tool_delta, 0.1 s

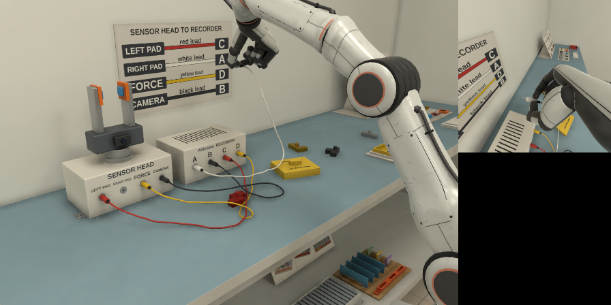R 30 167 1190, -37 84 40, 74 0 67, 0, tips 25 51 155, 26 80 157, 9 63 91, -14 60 80, -31 59 73. Base. Camera 488, 0 35 94, 100 1 0

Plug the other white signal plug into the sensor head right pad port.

R500499501500500500500t501503499i501496498m500500500r500500501l501500501 B509555499
